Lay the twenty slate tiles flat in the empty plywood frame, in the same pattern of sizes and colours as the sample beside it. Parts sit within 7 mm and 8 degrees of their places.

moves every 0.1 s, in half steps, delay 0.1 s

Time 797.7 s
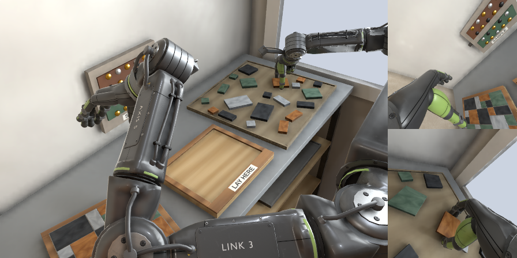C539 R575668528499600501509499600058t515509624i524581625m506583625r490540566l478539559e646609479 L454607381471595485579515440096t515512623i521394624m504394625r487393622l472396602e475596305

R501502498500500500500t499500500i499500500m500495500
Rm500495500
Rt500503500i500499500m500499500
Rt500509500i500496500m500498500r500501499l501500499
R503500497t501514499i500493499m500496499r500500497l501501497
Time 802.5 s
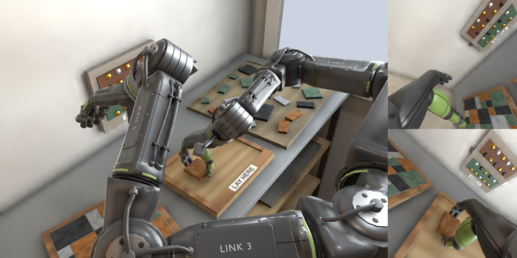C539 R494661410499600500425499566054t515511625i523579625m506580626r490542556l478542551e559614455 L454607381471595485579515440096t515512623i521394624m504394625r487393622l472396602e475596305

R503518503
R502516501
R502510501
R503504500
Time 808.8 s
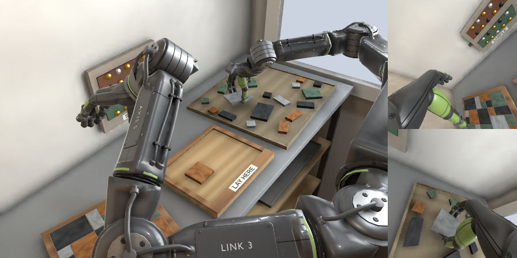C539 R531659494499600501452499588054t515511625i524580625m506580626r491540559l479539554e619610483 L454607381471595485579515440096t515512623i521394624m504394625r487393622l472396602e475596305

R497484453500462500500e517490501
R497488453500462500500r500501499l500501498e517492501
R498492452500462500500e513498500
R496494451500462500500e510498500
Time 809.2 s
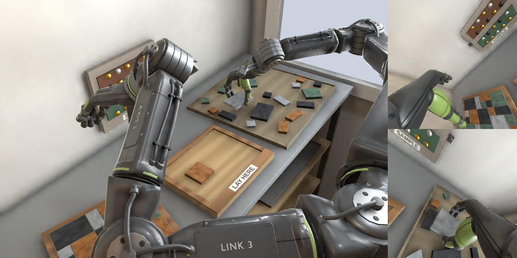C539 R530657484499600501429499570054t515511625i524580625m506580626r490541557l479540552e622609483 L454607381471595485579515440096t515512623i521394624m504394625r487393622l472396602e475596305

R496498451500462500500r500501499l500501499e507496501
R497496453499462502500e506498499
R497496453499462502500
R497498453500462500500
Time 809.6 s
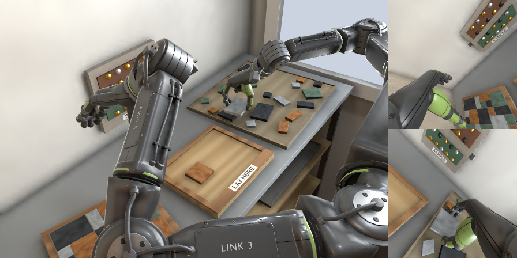C539 R528657474499600501412499547054t515511625i524580625m506580626r490542556l478541551e624608483 L454607381471595485579515440096t515512623i521394624m504394625r487393622l472396602e475596305

R496498451500462500500
R496496451500464500500
R496496451500464500500
R496498451500462500500
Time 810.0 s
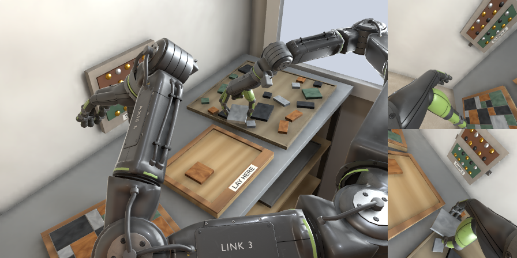C539 R527657463499600501402499521054t515511625i524580625m506580626r490542556l478541551e623609483 L454607381471595485579515440096t515512623i521394624m504394625r487393622l472396602e475596305

R497498453500462500500
R497496453500462500500
R495496452499462502500
R495498452499462502500
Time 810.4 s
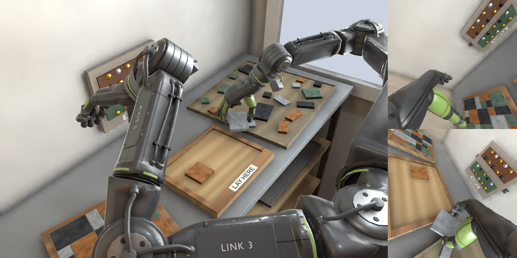C539 R526657453499600501400499492054t515511625i524580625m506580626r490542556l478541551e621609483 L454607381471595485579515440096t515512623i521394624m504394625r487393622l472396602e475596305

R498498452500462500500e477492500
R498496452500464500500e473492499
R498496452500464500500
R497498453500462500500
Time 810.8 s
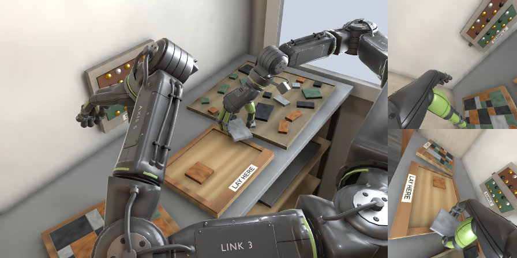C539 R524657443499600500406499465054t515511625i524580625m506580626r490542556l478541551e616609483 L454607381471595485579515440096t515512623i521394624m504394625r487393622l472396602e475596305

R495498452500462500500
R495500452498462499500
R498502452498462499500
R499506453500462500500
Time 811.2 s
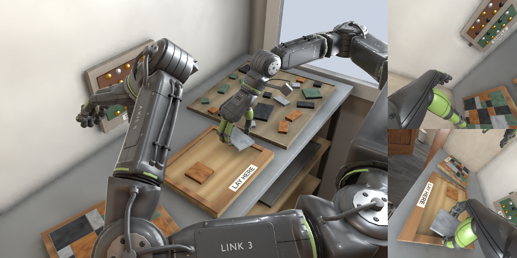C539 R523658433499600500420499439054t515511625i524580625m506580626r490542556l478541551e608610483 L454607381471595485579515440096t515512623i521394624m504394625r487393622l472396602e475596305

R498508458499466502500
R498512468499474502500
R499516476500484500500
R502510488500492500500
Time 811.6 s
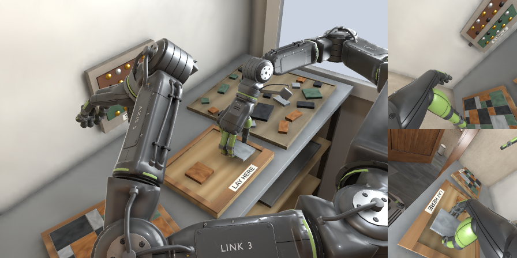C539 R522661426499600499434499425054t515511625i524580625m506580626r490542556l478541551e602613481 L454607381471595485579515440096t515512623i521394624m504394625r487393622l472396602e475596305

hold
hold
hold
hold
hold
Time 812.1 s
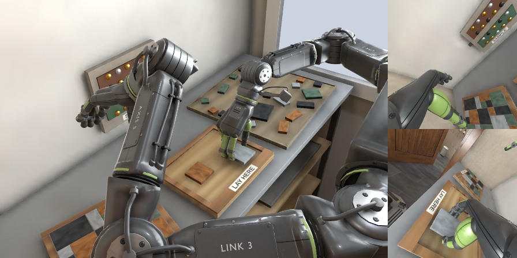C539 R522662426499600499435499424054t515511625i524580625m506580626r490542556l478541551e602613481 L454607381471595485579515440096t515512623i521394624m504394625r487393622l472396602e475596305

hold
R503498500
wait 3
R503500500
R503502500498500499500
R501508498
R503512497
R504512498
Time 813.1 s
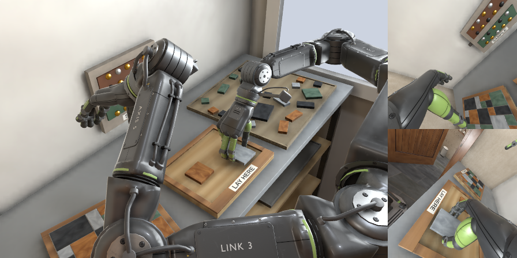C539 R522663425500600498435499424054t515511625i524580625m506580626r490542556l478541551e602615481 L454607381471595485579515440096t515512623i521394624m504394625r487393622l472396602e475596305

R505508497
hold
hold
hold
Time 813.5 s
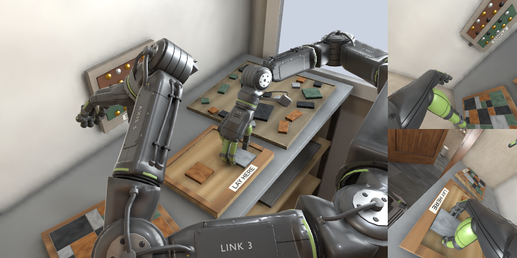C539 R523665425500600499435499424054t515511625i524580625m506580626r490542556l478541551e602615481 L454607381471595485579515440096t515512623i521394624m504394625r487393622l472396602e475596305

Rt500507500i500497500m500497500
R503496500t499500500i500499500m500499500
Rt500498500i500502500m500502500
R503494500t500496500i500504500m500504500
R501484498t500492500i500510500m500511500r500499502l500499501
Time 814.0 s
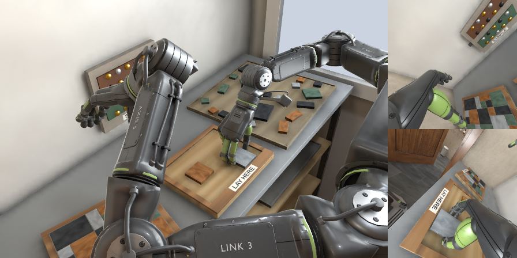C539 R523665425500600499435499424058t515508625i524581625m506582626r490542556l478541551e602615481 L454607381471595485579515440096t515512623i521394624m504394625r487393622l472396602e475596305

R502476501m500509500r500497503l501498505
R505470519500504500500t500497500r500499506e515480507
R510470542500510500500r500499504
R515476567500516500500t500502500r500500503
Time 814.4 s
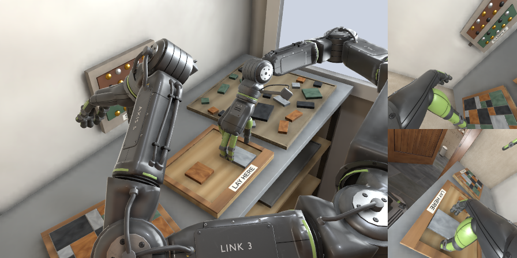C539 R524659429499600499432498426073t515502625i524590625m506590626r490540561l479539556e605612482 L454607381471595485579515440096t515512623i521394624m504394625r487393622l472396602e475596305

R519484585500520500500r500500502l500500502
R520492599500522500500m500499500r500500502
R522498606500522500500r500500502
R524500607500522500500r500500502l500500502e550492502
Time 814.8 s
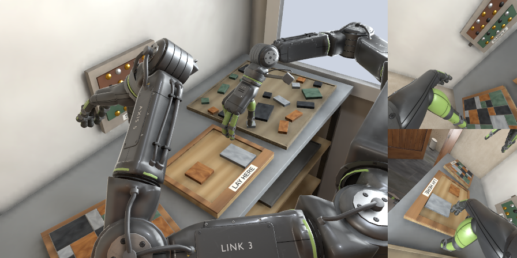C539 R528657450499600498422498438071t515504625i524590625m506590626r490540563l478539557e618611483 L454607381471595485579515440096t515512623i521394624m504394625r487393622l472396602e475596305

R521498607500522500500r500500502
R521496607500522500500
R521498607501522498500r500500501
R521498607503522500500
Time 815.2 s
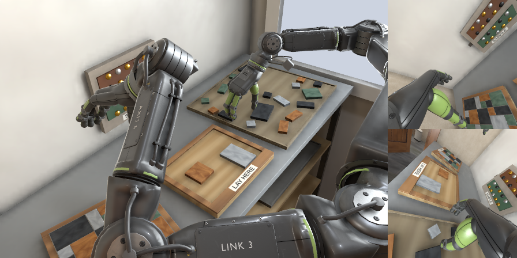C539 R533657473499600498413498452071t515504625i524590625m506590626r490540565l478539559e627610483 L454607381471595485579515440096t515512623i521394624m504394625r487393622l472396602e475596305

R522498606500522500500
R521498604500522500500
R521498604503522500500e506494499
R521498604503524500500e496492502
